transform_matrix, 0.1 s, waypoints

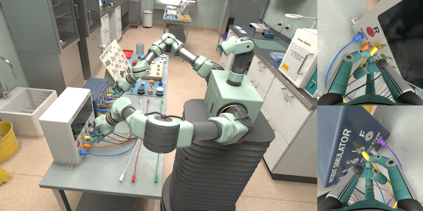R 647 -186 965, 68 2 -73, -73 -2 -68, 14, tips 0 28 102, 9 1 144, -8 1 145. L 653 183 968, 66 0 -75, 75 0 66, 16, tips 0 -29 103, 9 -4 146, -9 -4 145. Base. Camera 357 798 1614, 0 -82 -58, -100 -6 7
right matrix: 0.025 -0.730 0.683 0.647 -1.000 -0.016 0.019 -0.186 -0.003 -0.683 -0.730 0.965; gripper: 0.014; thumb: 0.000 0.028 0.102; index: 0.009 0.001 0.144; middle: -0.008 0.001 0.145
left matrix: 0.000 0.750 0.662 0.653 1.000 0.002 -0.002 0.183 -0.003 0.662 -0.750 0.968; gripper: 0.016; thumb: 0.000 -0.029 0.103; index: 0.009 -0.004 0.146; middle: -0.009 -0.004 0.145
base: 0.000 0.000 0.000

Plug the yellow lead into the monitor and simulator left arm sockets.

right matrix: 0.029 -0.731 0.681 0.649 -1.000 -0.025 0.016 -0.186 0.006 -0.681 -0.732 0.965; gripper: 0.000; thumb: 0.000 0.029 0.102; index: -0.005 -0.001 0.137; middle: 0.005 -0.001 0.137
left matrix: -0.009 0.757 0.654 0.654 1.000 0.012 0.001 0.183 -0.007 0.654 -0.757 0.968; gripper: 0.001; thumb: 0.000 -0.028 0.102; index: -0.004 -0.002 0.140; middle: 0.003 -0.002 0.140
base: 0.000 0.001 0.000
